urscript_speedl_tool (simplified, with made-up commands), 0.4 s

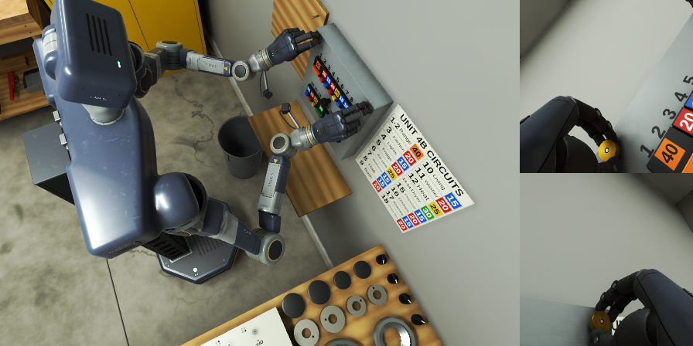R 298 660 470, 91 -1 42, 17 -91 -38, 18, tips 18 33 124, 25 68 126, 5 64 125, -10 42 56, -22 42 51. L 186 660 716, 91 1 42, -18 91 38, 18, tips 15 -33 123, 24 -65 125, 5 -68 126, -10 -43 55, -22 -42 51. Base. Camera 1989, 3 92 39, 100 -3 0

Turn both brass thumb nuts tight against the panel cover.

right: speedl(in_tool([0.007, 0.013, -0.001, 0.00, -0.01, -0.84]), a=5)
right: rq_move(180)
right: set_thumb([0.000, -0.030, 0.005])
right: set_index([0.002, 0.029, 0.004])
right: set_middle([-0.001, 0.025, 0.003])
right: set_ring([0.000, -0.001, 0.003])
right: set_little([0.000, 0.000, 0.000])
left: speedl(in_tool([-0.004, -0.014, -0.001, 0.00, 0.00, -0.85]), a=5)
left: rq_move(181)
left: set_thumb([0.000, 0.031, 0.005])
left: set_index([0.002, -0.025, 0.003])
left: set_middle([-0.001, -0.027, 0.004])
left: set_ring([0.000, 0.000, 0.000])
left: set_little([0.000, 0.000, 0.000])
set_base([0.000, 0.000, 0.000])
